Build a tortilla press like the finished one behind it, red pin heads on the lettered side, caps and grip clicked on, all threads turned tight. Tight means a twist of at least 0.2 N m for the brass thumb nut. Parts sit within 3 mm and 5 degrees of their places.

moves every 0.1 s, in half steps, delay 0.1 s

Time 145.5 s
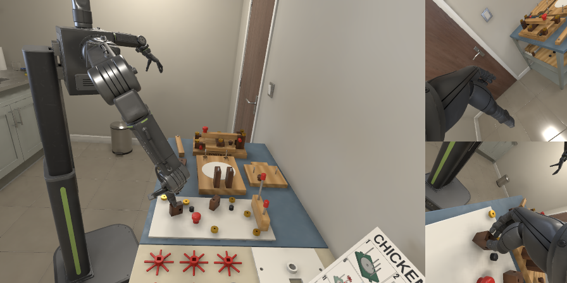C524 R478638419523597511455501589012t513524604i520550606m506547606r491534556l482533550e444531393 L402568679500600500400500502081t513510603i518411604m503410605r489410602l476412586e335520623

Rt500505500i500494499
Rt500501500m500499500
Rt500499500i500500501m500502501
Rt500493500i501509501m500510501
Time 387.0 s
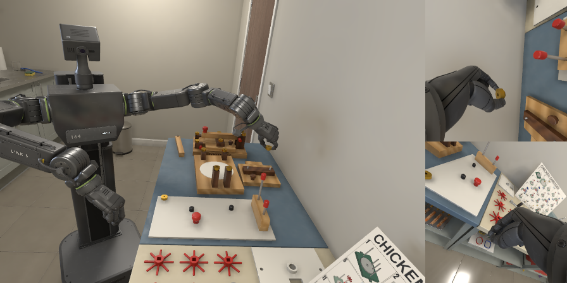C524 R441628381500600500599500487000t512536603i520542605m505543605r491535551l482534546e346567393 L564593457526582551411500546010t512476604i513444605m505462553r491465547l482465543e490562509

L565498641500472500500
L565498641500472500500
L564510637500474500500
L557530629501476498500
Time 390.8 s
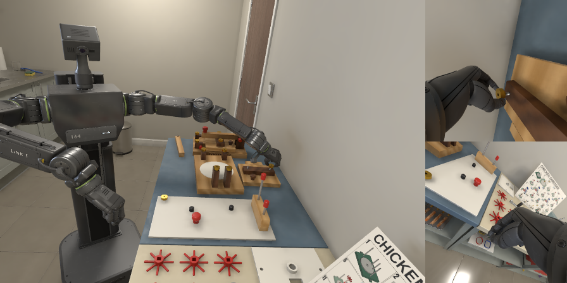C524 R441628381500600500599500487000t512536603i520542605m505543605r491535551l482534546e346567393 L583636497512582557402499521010t513476604i513444605m505462553r491464547l482465543e495582521

L496504502
hold
L494504501t500488496
hold
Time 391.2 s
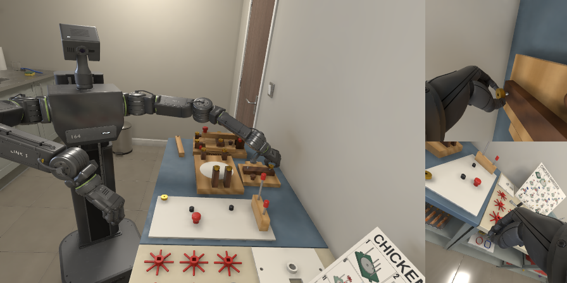C524 R441628381500600500599500487000t512536603i520542605m505543605r491535551l482534546e346567393 L583637497512582557402499521010t513476604i513444605m505462553r491464547l482465543e495583521

L497502500
L497502500
L497502500
L496502502
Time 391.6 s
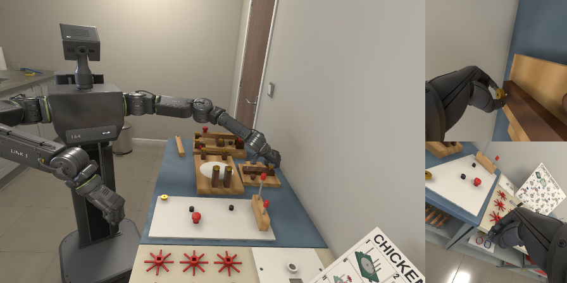C524 R441628382500600500599500487000t512536603i520542605m505543605r491535551l482534546e346567393 L583638497512582557402499521010t512476604i513444605m505462553r491464547l482465543e495583521

hold
hold
hold
L494498501500514500500
L493498502500528500500
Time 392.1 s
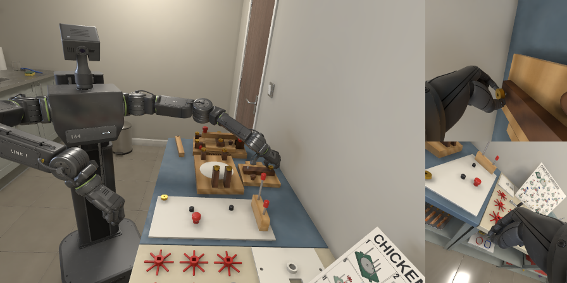C524 R441628381500600500599500487000t512536603i520542605m505543605r491535551l482534546e346567393 L583638497512582556402499522010t512476604i513444605m505462553r491464547l482465543e495583521

L493498502500548500500
Re503506500 L492498504500560500500e493488582
L491498505500572500500
L491498505498576499500
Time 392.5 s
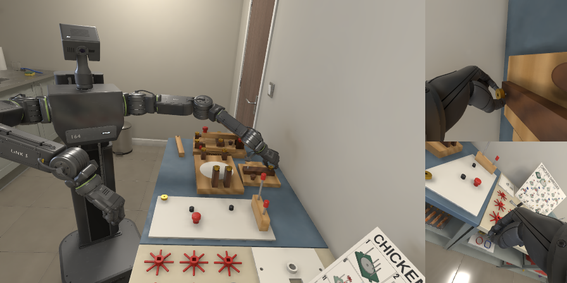C524 R441628382500600500599500487000t512536603i520542605m505543605r491535551l482534546e346567393 L583638497526581552411499546010t513476604i513444605m505462553r491464547l482465543e494582530

L491498505497580500500
L491498505499580502500
L491498505499580502500
L492498506500580500500
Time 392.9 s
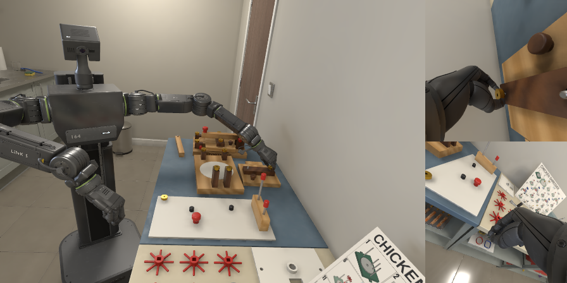C524 R441628382500600500599500487000t512536603i520542605m505543605r491535551l482534546e346568393 L582638498545582535440499580010t512476604i513444605m505462553r491464547l482465543e492582544

L495498509498580499500
L497498510498578499500
L498498509498578499500
L499496507498576499500
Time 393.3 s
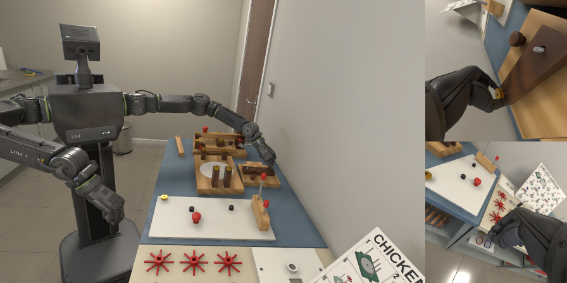C524 R441628381500600500599500487000t512536603i520542605m505543605r491535551l482534546e346568393 L582638498556582512481498598009t512475604i513444605m505462553r491464547l482465543e491584549

L497496503497558497500
hold
hold
hold
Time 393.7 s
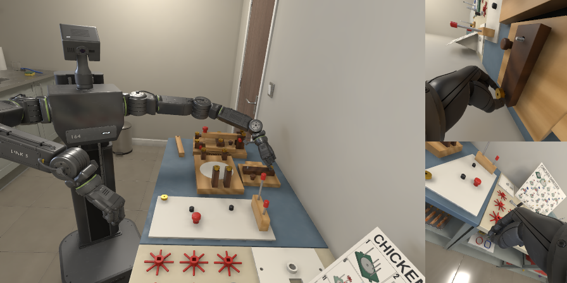C524 R441628382500600500599500487000t512536603i520542605m505543605r491535551l482534546e346568393 L582638498558582494510499599010t513475604i513444605m505462553r491464547l482465543e492587544

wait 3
Lt499491498i501510497
Lt500497499i501503499
Lt500501500i500499500
L497494500t500501500i500498500
L497478500t500501500i500498500
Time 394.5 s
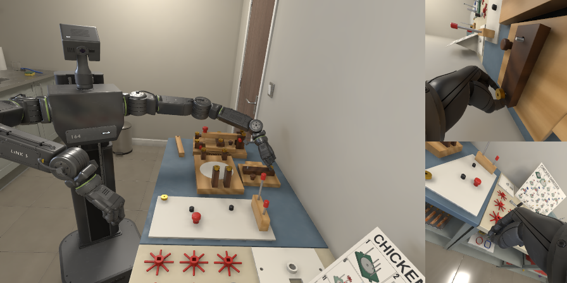C524 R441628381500600500599500487000t512536603i520542605m505543605r491535551l482534546e346568393 L582638498558582494511499599012t513477604i513443605m505462553r491464547l482465543e492587544

L497458500t500502500i500497500
L496440502t500506500i500494500m500500501r500501501l500500501
L496434502t500508500i500494500m500501505r500500503l501502502
L496442502m500500505r500501503l500501504
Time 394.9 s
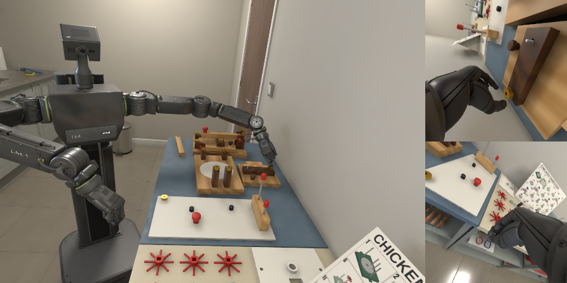C524 R441628381500600500599500487000t512536603i520542605m505543605r491535551l482534546e346568393 L582632498557582494511499599018t513481604i513438605m505463553r491465548l482465543e492586545

L497456500t499504500m500500505r500501506l500501503
L497474500m500500505
Li500499501r500501504l500500503
Lm500500503r500500502
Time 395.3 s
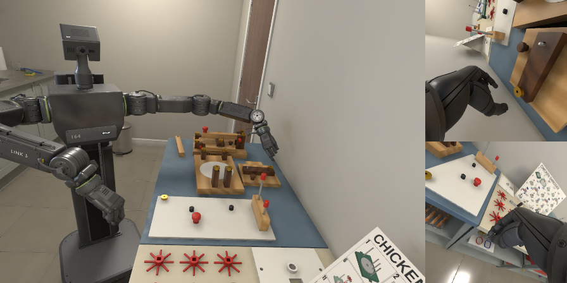C524 R441628381500600500599500487000t512536603i520542605m505543605r491535551l482534546e346568393 L583625498557582494511499599025t513486604i513435605m505463560r492466554l482467547e492583545

Lr500500501
Ll501500501
hold
B498501505
Ll500500501 B494504518
B487508536
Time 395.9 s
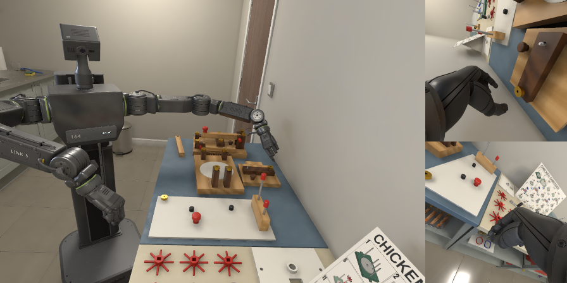C524 R442628382500600500599500487000t512536603i520542605m505543605r491535551l482534546e346568393 L583625499558582494511499599025t512487604i513434606m505463562r492466555l482467549e491583546

L496498507 B481511552
B477513561
B477514563
B479512556
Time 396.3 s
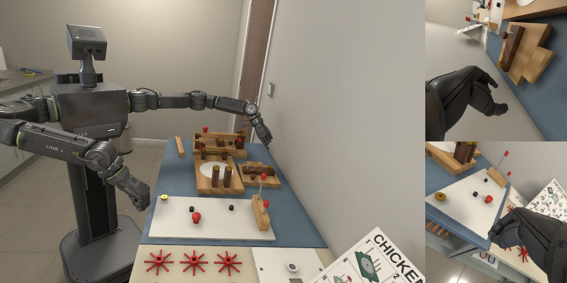C524 R458628402500600500600500501000t512536603i520542605m505543605r491535551l482534546e361567399 L581625536558582502497499600025t512487604i513434606m505463562r492466555l482467550e485583571

L496496492500500500500 B484509542
B492505523
hold
hold
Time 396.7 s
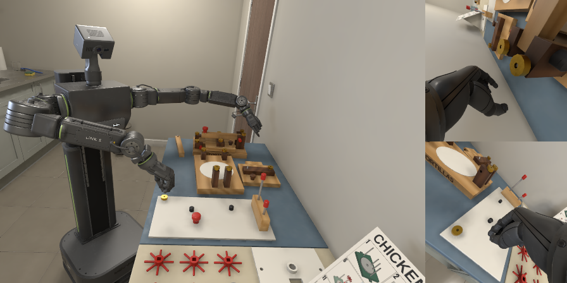C524 R470628423500600500599500513000t512536603i520542605m505543605r491535551l482534546e375568408 L576625572557582509485500599025t512487604i513434606m505463562r492466555l482467550e476583594

hold
hold
hold
hold
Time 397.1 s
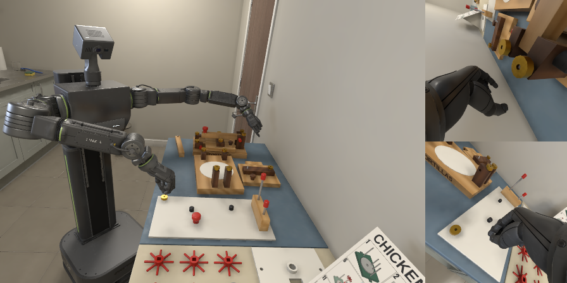C524 R470629421500600500599500513000t512536603i520542605m505543605r491535551l482534546e375568408 L576625570557582509485500599025t512487604i513434606m505463562r492466555l482467550e476583593

L496498499
hold
hold
hold
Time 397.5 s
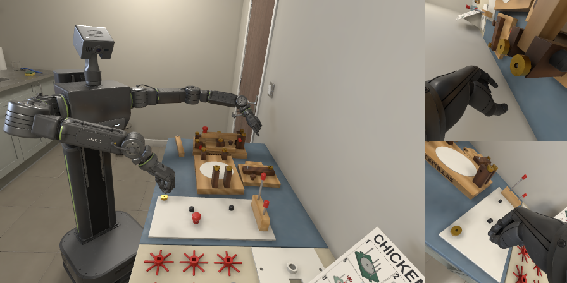C524 R470628422500600500599500513000t512536603i520542605m505543605r491535551l482534546e375568408 L576625571557582509485500599025t512487604i513434606m505463562r492466555l482467550e476583593

hold
Lt500501501i500498500m500500501
Lt500507501i501492501m499499511
Lt500515501i504484501m499486531
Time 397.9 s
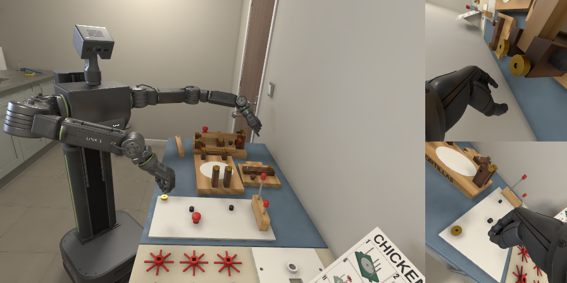C524 R470628422500600500599500513000t512536603i520542605m505543605r491535551l482534546e375568408 L576625571557582509485500599026t512487604i513434606m505463563r492466555l482467550e476583593

Lt500520499i505483499m499461539
Lt500517498i504486497m500451529
Li504493498m501464511
Lm501481501
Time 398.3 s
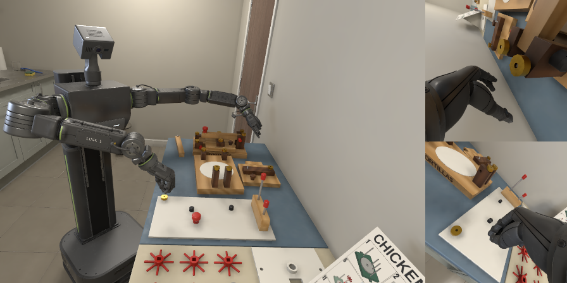C524 R470628422500600500599500513000t512536603i520542605m505543605r491535551l482534546e375568408 L576625571557582509485500599071t512507604i517417606m504430604r492466555l482467550e476583593

hold
Li501500500m501500500
R486494491 L495482496t500494501i500506500m500508500
R469486477500498500500 L494460495t500489501i500511500m500512500
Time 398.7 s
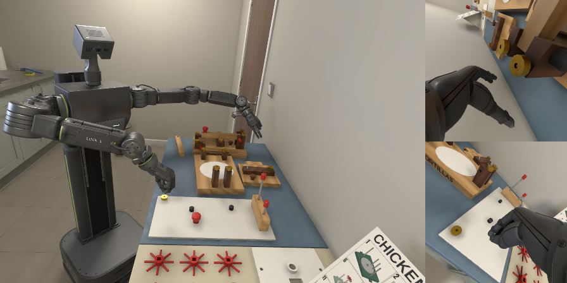C524 R470628422500600500599500513000t512536603i520542605m505543605r491535551l482534546e375568408 L576625571557582509485500599081t512511603i520413605m505412605r492466555l482467550e476583593

R441474455500496500500 L483440468500498503500t500486501i500511500m500512500
R414460435500492500500 L466434431498498506500t500487500i500511500m500512500
R392450417500490500500e393496464 L448442390497496510500t500488500i500512500m500512500
R380444407500488500500e382500468 L437458366496496515500t500497500i500501500m500501500
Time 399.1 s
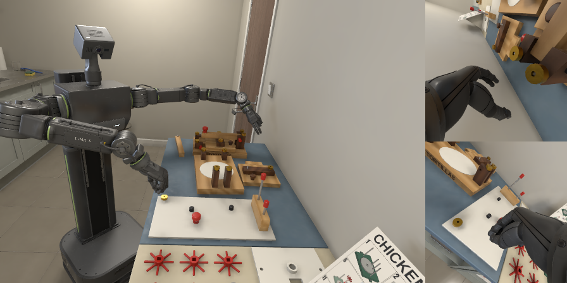C524 R463625416500600500599500515000t512536603i520542605m505543605r491535551l482534546e366568404 L574618567556583509484500599057t512496605i520426606m505427605r492466555l482467550e475581595

R375444403500488500500e381502475 L431472353496496515500t500493500i500503500m500503500r500500499l500500499
R374444402500488500500e386510482 L431480348495496516500t500498500i500503500m500503500r500500501l500501500
R375442400502488501500e395512489 L429482346495496516500t500496500m500505500
R374442402502490501500e403512496 L429482346495496516500t500498500i500501500m500502500r500500501
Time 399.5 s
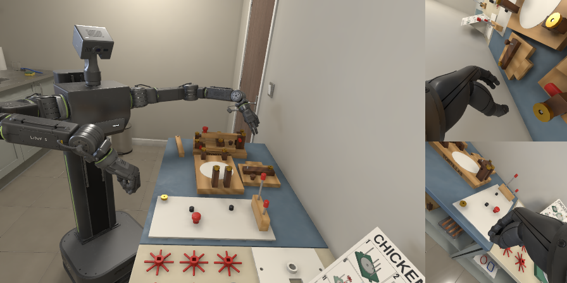C524 R443616401501600500598500521000t512536603i520542605m505543605r491535551l482534546e346568400 L563613544549587509482500598043t512489605i520433606m505433606r492466555l482467550e474580596

R375442403502490501500e413508502 L429484346495494516500t501491499i500503499m500504499r500500498l501499499
R380444407500490500500e427504505 L429484346495494516500t500499500i500502500m500501500r500500499l501499500
R394452418499490502500 L429482346495494516500i500501500
R410458429499490502500 L429484349495496516500i500499500m500499500r500500501
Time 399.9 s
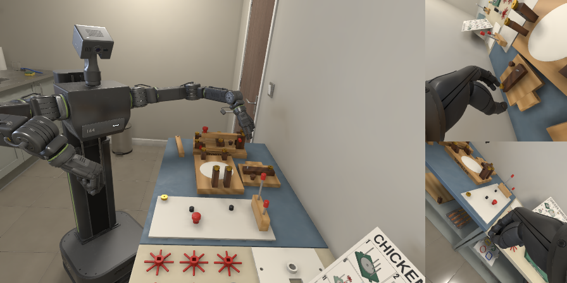C524 R423607385501600500596499527000t512536603i520542605m505543605r491535551l482534546e331569400 L552610519540591508478500598034t513483604i520436605m505437605r492466555l482467550e478577589

R432468447 L424488353495496516500t500501500m500499500e529470420
R452478464 L413492359493496518500
R470486480 L397496370493496518500
L383502384495496516500
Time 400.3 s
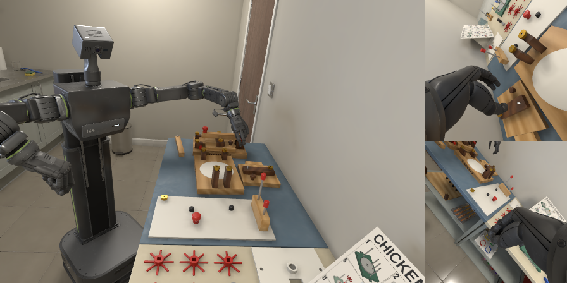C524 R411601375500600500595500531000t512536603i520542605m505543605r491535551l482534546e325570400 L539609494531595507476501597038t513486604i520435605m505436605r492466555l482467550e482572577

L373508393495494516500
R499498502500498500500 L368512400495494516500e510482444
L366512401493494518500e509480435
L366512401493496518500e507480428
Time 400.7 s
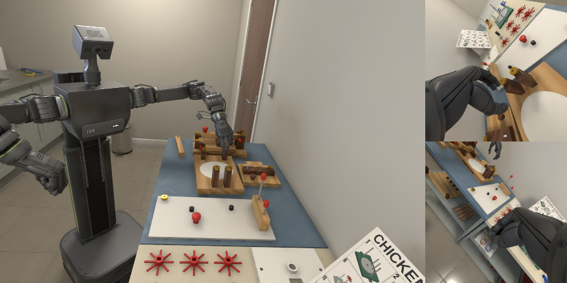C524 R408600374500600500595500531000t512536603i520542605m505543605r491535551l482534546e324570401 L519610475522597505473501596038t513486604i520435605m505435605r492466556l482467550e484570568

R499500502500500500500 L365512403495496516500e506486417
L365512403495496516500e502486409
L365512403495496516500e499490401
L367514404495496519500e492488396
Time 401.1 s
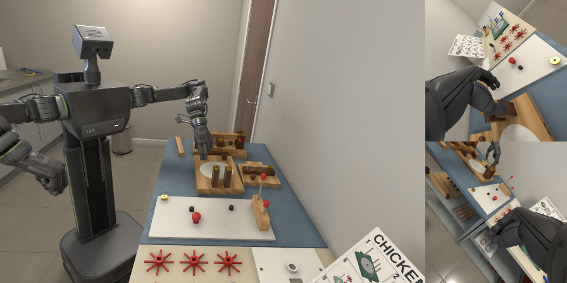C524 R409601374500600500595500532000t512536603i520542605m505543605r491535551l482534546e324570401 L496612459513599503470501595038t513486604i520435605m505435605r492466556l482467550e485567555

L370526406496496517500
L378546413495496516500
L404578431496496512500
L439608458
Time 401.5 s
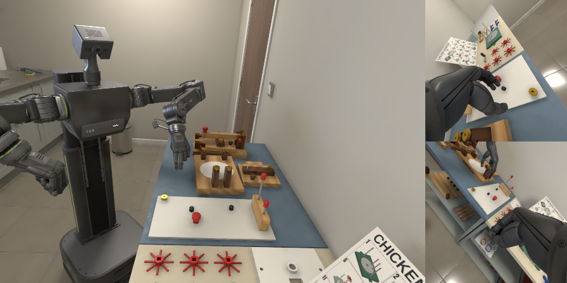C524 R409601374500600500595500531000t512536603i520542605m505543605r491535551l482534546e324570401 L474616443504600502467500595038t513486604i520435605m505435605r492466556l482467550e483566538

L471620482e501560464
L490614497e502558478
L497590503e502544488
L499562504
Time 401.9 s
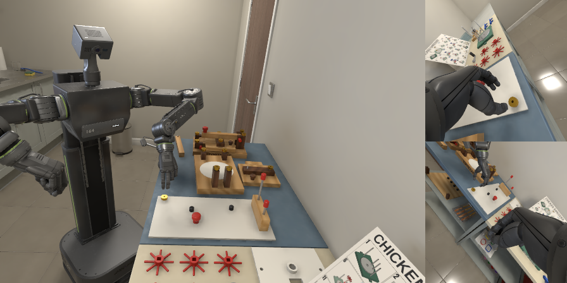C524 R409601374500600500595500531000t512536603i520542605m505543605r491535551l482534546e324570401 L467634437501600501466500594038t513486604i520435605m505435605r492466556l482467550e483574530

L499536504
hold
hold
hold
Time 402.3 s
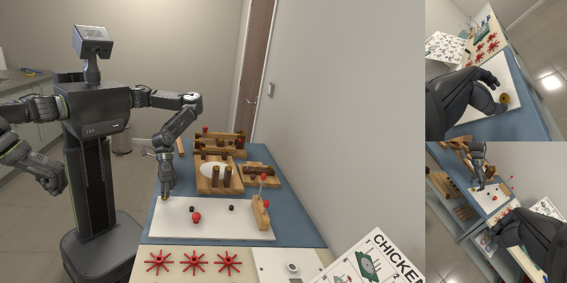C524 R408601374500600500595500531000t512536603i520542605m505543605r491535551l482534546e324570401 L466642437501600500467500594038t513486604i520435605m505435605r492466556l482467550e483579529

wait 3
L502500504
R502496504 L503500505
L503500505499500502500
L502500504
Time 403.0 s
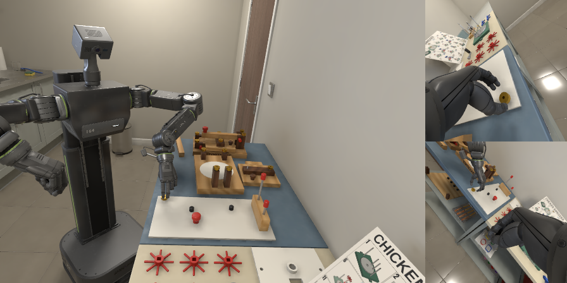C524 R409601374500600500595500531000t512536603i520542605m505543605r491535551l482534546e324570401 L467643438501600500467500594038t513486604i520435605m505435605r492466556l482467550e483579529

hold
hold
L500512503t500498500i500501500m500502500
L500524503t500495500i500504500m500505500
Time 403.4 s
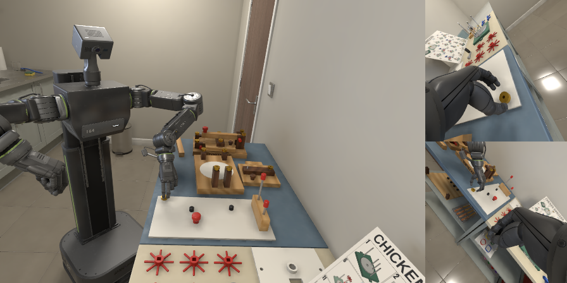C524 R409600374500600500595500531000t512536603i520542605m505543605r491535551l482534546e324570400 L467643438500600500467500594038t513486604i520435605m505435605r492466556l482467550e483579529

L499528504m500505500
L499524504t500495500i500504500m500505500
L497516503t500496500i500504500m500505500
Lt500496500i500504500m500505500
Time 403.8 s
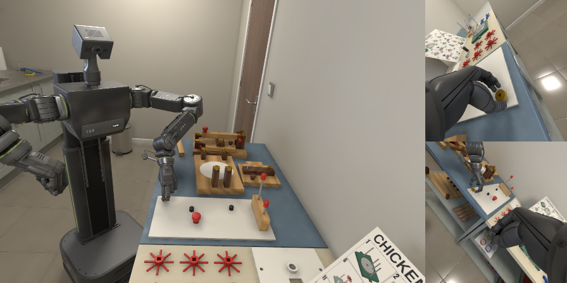C524 R409600374500600500595500531000t512536603i520542605m505543605r491535551l482534546e324570400 L467647438500600500467500594027t513481604i520440605m505441605r492466556l482467550e483581529

Lt500496500i500504500m500505500
Lt500496500i500504500m500505500
L500498503t500501500i500504500m500500499
Li500504500m500500499
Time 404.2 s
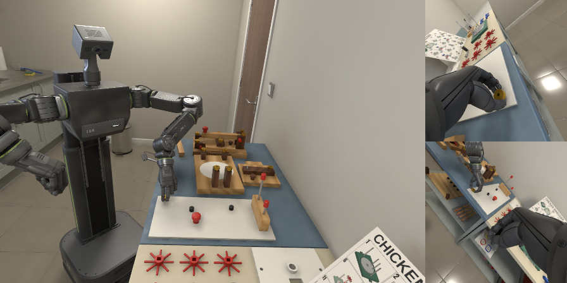C524 R409600374500600500595500531000t512536603i520542605m505543605r491535551l482534546e324570400 L467648438500600500467500594021t513478605i520445605m505445606r492466556l482467550e483582529

Li500505500
Lt500494499i500500499m500502500
Lt501489498i499501499m500504499r500500498l500500498
Lt501491498
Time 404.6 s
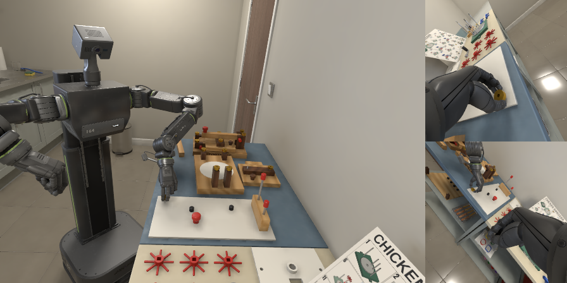C524 R409600374500600500595500531000t512536603i520542605m505543605r491535551l482534546e324570400 L467648438500600500467500594020t513479605i520447605m505445605r492466555l482467550e483582529

Lt501492498i499503499m500504498r500500497l500500498
Lt500492498i500504499m500505498l500500498
Lt500491498m500506498r500500498
Lr500500498l500500498
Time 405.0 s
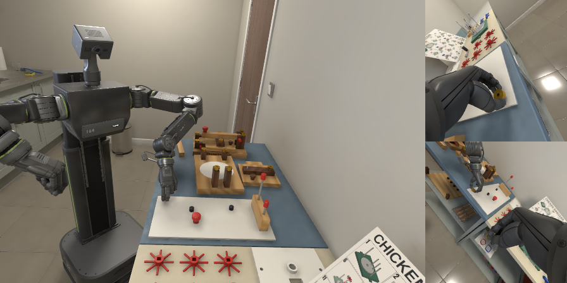C524 R409600374500600500595500531000t512536603i520542605m505543605r491535551l482534546e324570400 L467648438500600500467500594019t513477604i520446605m505445605r492466552l482467547e483582529

Lr500500498
Lr500500498l501499498
hold
Lr500500498l500499498
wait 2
L503474505500498500500r500499499l500499499
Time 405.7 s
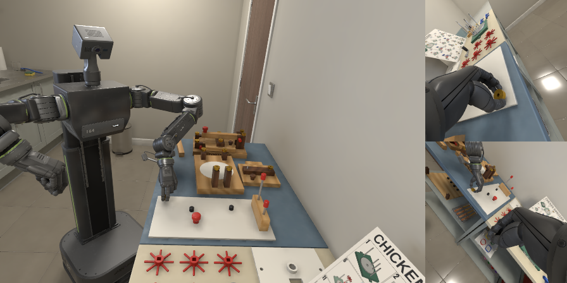C524 R409600374500600500595500531000t512536603i520542605m505543605r491535551l482534546e324570400 L467648438500600500467500594019t513477604i520446605m506446605r492466549l482465544e483582529

L511448512500494500500
L532414524500486500500e506452531
L552392537500478500500e506438543
L569378549500472500500r499499499
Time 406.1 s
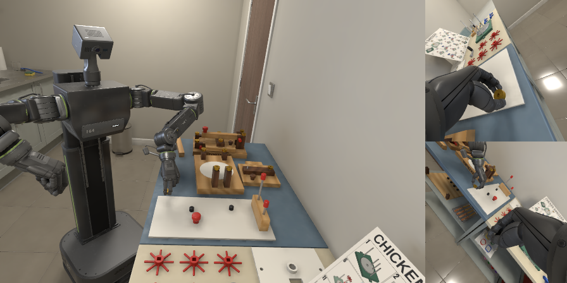C524 R409600374500600500595500531000t512536603i520542605m505543605r491535551l482534546e324570400 L470639440500600500462500593019t513477604i520446605m506446605r492465548l482465543e484579531

L575378556500468500500t501489497i499504499
L587390564500464500500t501488497i499505499m499507498
L600408571500458500500t501487496m499507497
L613438580501454498500e501476565
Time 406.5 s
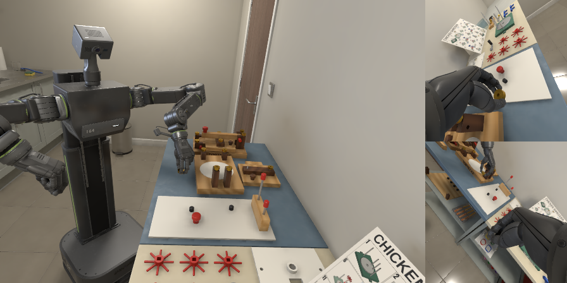C524 R409600374500600500595500531000t512536603i520542605m505543605r491535551l482534546e324570400 L483620448500600500446500584018t513477604i520447605m505446605r491464547l482464543e485569541

L624464586501448498500e501488562
L628484589501446498500e500496557
L630494594500446500500e501508552
L631498592500446500500e500508544
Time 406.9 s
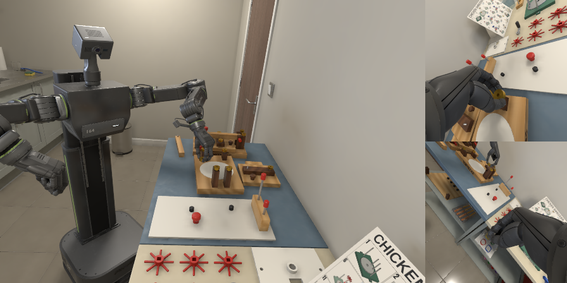C524 R409600374500600500595500531000t512536603i520542605m505543605r491535551l482534546e324570400 L503614461500600500424500565018t513477604i520446605m505446605r491464547l482464543e485566552

L631500592500446500500e501510534
L630500591501444498500e499506523
L629506592501444498500
L627516591501446498500
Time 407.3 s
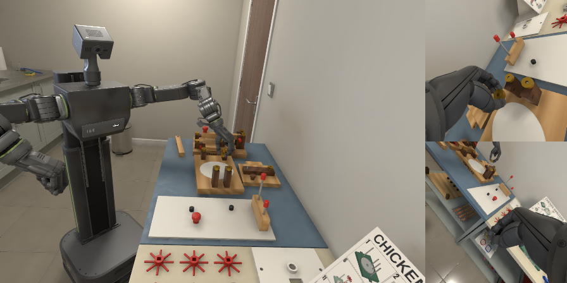C524 R409600374500600500595500531000t512536603i520542605m505543605r491535551l482534546e324570400 L525614476499600500408500539018t513477604i520446605m505446605r491464547l482464543e485567559

L624532588501448498500
L619552585501450498500
L610568577501454498500e506532477
L590576563501462498500e506530471
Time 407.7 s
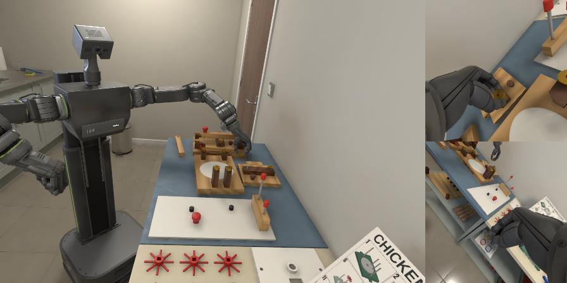C524 R409600374500600500595500531000t512536603i520542605m505543605r491535551l482534546e324570400 L545620489499600500401499511018t513477604i520446605m505446605r491464547l482464543e486571560

L564576548501472498500
L538564529
L519548515500492497500t500488497i499506498m500508497
L505528507
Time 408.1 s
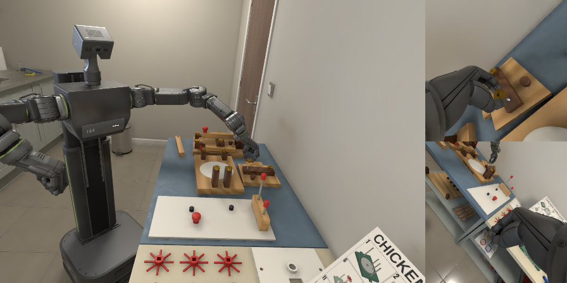C524 R409600374500600500595500531000t512536603i520542605m505543605r491535551l482534546e324570400 L556631497499600500400499496018t513477604i520446605m505446605r491464547l482464543e487576556

L499512502
hold
hold
hold
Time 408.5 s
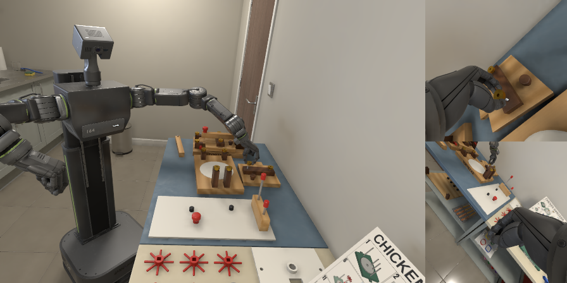C524 R409600374500600500595500531000t512536603i520542605m505543605r491535551l482534546e324570400 L556634497500600500400500495018t513477604i520447605m505446605r491464547l482464543e487577556

hold
hold
hold
hold
L496498502
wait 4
L496502499503500500500
L494504498504500501500
L494504498
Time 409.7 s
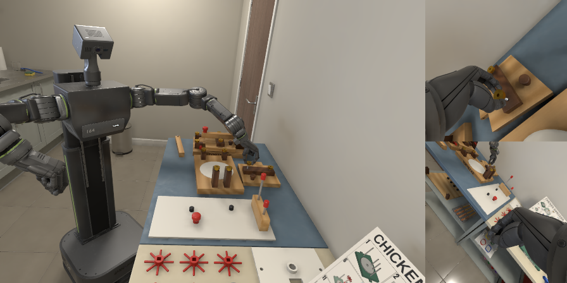C524 R409600374500600500595500531000t512536603i520542605m505543605r491535551l482534546e324570400 L556634497500600500400500495018t513477604i520447605m505446605r491464547l482464543e487577556

L496504499
hold
L497502503
L497502503
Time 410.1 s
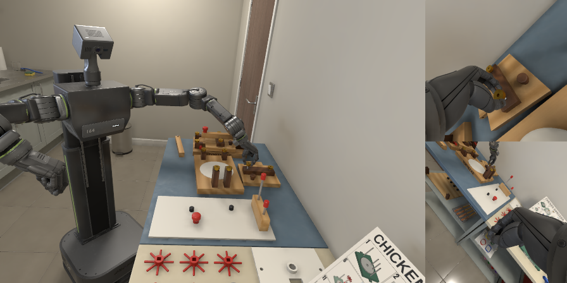C524 R409600374500600500595500531000t512536603i520542605m505543605r491535551l482534546e324570400 L555635496499600502400500495018t513477604i520447605m505446605r491464547l482464543e487578555

L499502502
L499504502
hold
L499504502
